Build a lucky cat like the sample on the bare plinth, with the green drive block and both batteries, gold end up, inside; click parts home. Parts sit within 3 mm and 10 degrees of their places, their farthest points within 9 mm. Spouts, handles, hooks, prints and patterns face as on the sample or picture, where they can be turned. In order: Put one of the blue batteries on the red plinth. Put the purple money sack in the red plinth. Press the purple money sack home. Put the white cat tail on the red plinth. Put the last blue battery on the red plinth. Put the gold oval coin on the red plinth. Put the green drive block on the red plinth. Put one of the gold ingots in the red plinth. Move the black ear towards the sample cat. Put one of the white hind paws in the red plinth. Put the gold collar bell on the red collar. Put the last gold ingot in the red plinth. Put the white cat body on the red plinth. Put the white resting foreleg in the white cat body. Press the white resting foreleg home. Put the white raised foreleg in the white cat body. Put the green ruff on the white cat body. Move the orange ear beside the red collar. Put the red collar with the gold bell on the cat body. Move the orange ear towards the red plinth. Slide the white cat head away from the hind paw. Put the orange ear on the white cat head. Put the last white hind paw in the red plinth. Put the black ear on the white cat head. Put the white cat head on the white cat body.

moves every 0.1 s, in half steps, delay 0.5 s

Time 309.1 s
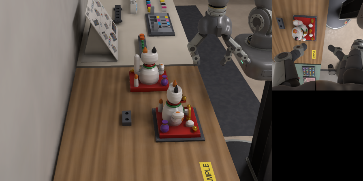C533 R566654535500600500600500504071t500452675i530618663m500546677r470625657e610547614

R458520500496508499500
R439528499493512497500e487498466
R431532500491516497500e459508486
R427534501490518499500e433522514
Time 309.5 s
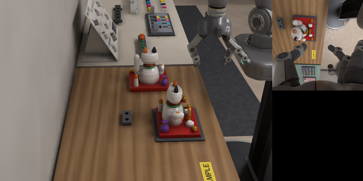C533 R566655535500600500600500504071t500452675i530624657m500546677r470625657e610547614

R419542502488522500500
R421550502486522498500
R443552500490518499500
R466546501494512501500
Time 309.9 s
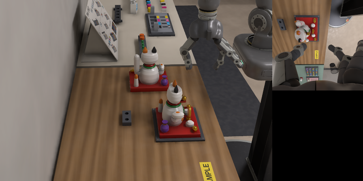C533 R558659535502600497600498498073t500451676i530624657m500547678r470625657e608547609

R486530500
R496518501
hold
hold
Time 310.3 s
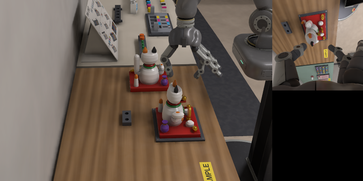C533 R541668535503599489598495483073t500451676i530624657m500547678r470625657e592553613

hold
hold
hold
R500520500498494500500
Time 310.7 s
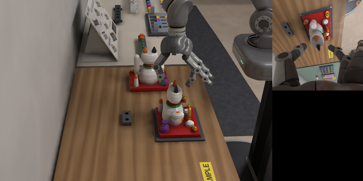C533 R536675535502599486597495478073t500451676i530624657m500547678r470625657e585557613

R502540500498490500500
R500546500
R500544500500496500500
R502534500
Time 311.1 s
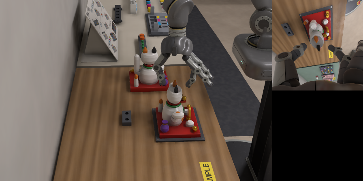C533 R536676535502599486597495478073t500451676i530624657m500547678r470625657e585557613

R500522500
R500510502
hold
hold
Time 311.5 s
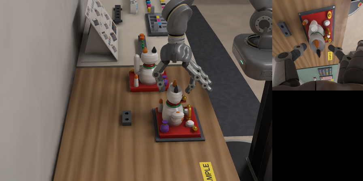C533 R536683535502599485598495483073t500451676i530624657m500547678r470625657e581560614

hold
Rt500506491m500492488
Rt500511486m500488483
Rt500512483m500489484
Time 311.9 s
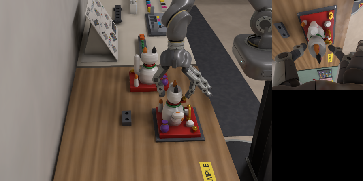C533 R537688535503599485599495484073t500451676i530624657m500547678r470625657e577562613

Rt500510490m500499500
Rt500509499i500496504m500491502r500496504
Rt500513502i500493506m500477497r500493506
Rt500517500i500493506m500466487r500493506
Rt500518498i500492506r500492506
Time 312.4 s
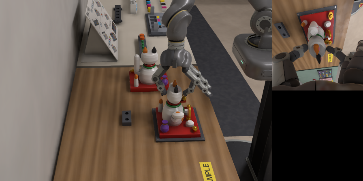C533 R537688535503599485599495484055t500458667i530624657m500536665r470625657e577562613

Rt500521491i500492506m500469483r500492506
Ri500492506m500471483r500492506
Ri500492505r500492505
Ri500492505m500471485r500492505
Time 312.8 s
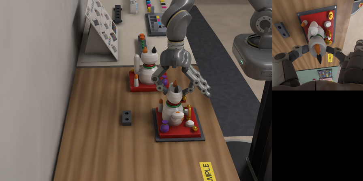C533 R536688535503599485599495484050t500462665i530620661m500535667r470620661e577562613

Ri500492505r500493505
Ri500492505r500492504
R500500500498500498500r500495503
Rr500500499
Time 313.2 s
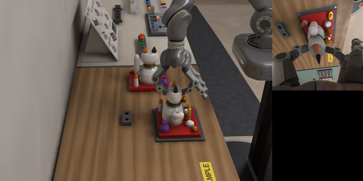C533 R536688535502599485599495484049t500461666i530611668m500533665r470611668e578562613

R498498500i500499500r500498501
hold
Ri500499500r500495502
Ri500497501
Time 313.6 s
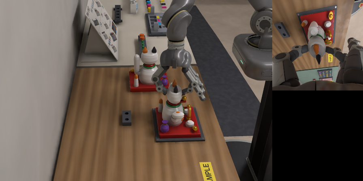C533 R536688535502599485599495484049t500461665i530603673m500533664r470604673e577562613

hold
R500500500i500497501m500471485r500497501
R500506500
R500512500
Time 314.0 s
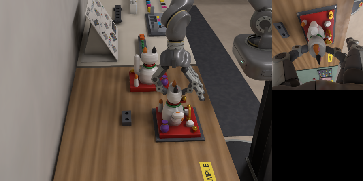C533 R536688535503599485599494484049t500461664i530599674m500533664r470600675e577562614

R500514500
R500518500t500520493i500499500m500471487
hold
Rm500471490
hold
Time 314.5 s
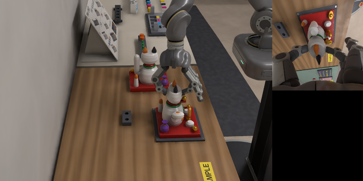C533 R536689535503599484599495484049t500461664i530595676m500533663r470595676e577562614

hold
R500508502t500511497m500485497
R500504502t500501500m500499500
R500504502t500499502m500501503
Rt500498504m500502505
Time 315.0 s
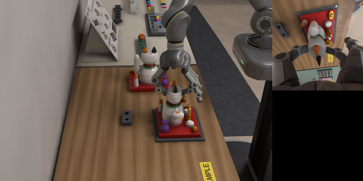C533 R536689535503599484599495484049t500462663i530594676m500534661r470594676e576563613

Rt500496507m500502508
R502502500t500494510i500509496m500507513r500509496
Rt500493510i500516492m500509513r500517491
R500496500t500496506i500522488m500507508r500517491
R500480500t500499502i500519488m500502502r500516489
R500460500i500514490r500515489
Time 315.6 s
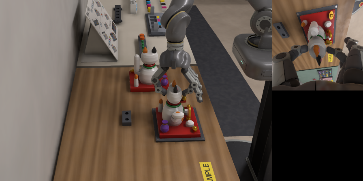C533 R536689535503599484599494484055t500459665i530594676m500537666r470594676e576563614

R506434497t500500499m500500499r500512491
R515416492504500499500i500505496r500508494
R541410476508500501500i500505496
R565412458512500502500r500501499
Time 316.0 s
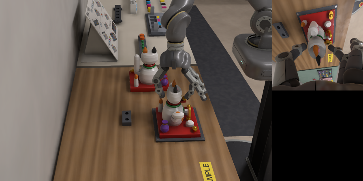C533 R536689535503599484599494484072t500451676i530613667m500546679r470610668e576563613

R580418452516500502500
R582424451516500502500
R572446457512500502500
R557470465508500501500
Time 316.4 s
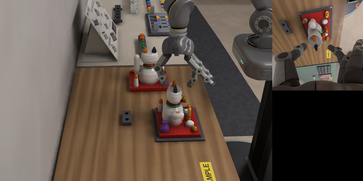C533 R539673534503599486598495483071t500451675i530622659m500546678r470624658e585557614

R533494479504500499500
R513508492
R504508499
R502504500
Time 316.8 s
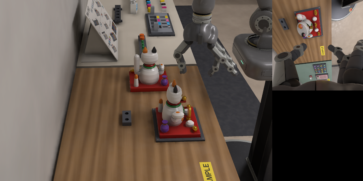C533 R555656523500600497599500483072t500451675i530623658m500546678r470624657e602548604

hold
hold
hold
hold
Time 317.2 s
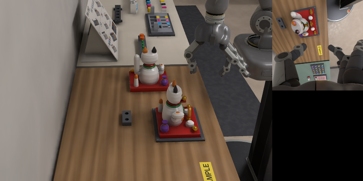C533 R562655520500600500599500483072t500451675i530623659m500546678r470624657e606547599

hold
hold
hold
hold
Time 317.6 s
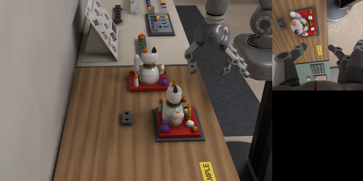C533 R562655520500600500599500483072t500451675i530623659m500546678r470624657e606547599

hold
hold
hold
hold
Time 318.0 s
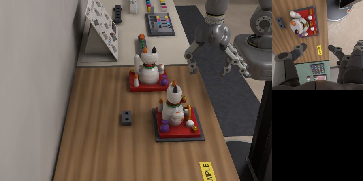C533 R562655520500600500599500483072t500451675i530623659m500546678r470624657e606547599

hold
hold
hold
hold
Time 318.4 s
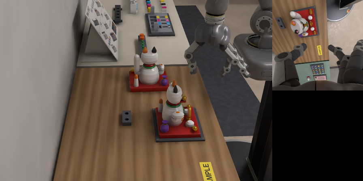C533 R562655520500600500599500483072t500451675i530623659m500546678r470624657e606547599

done
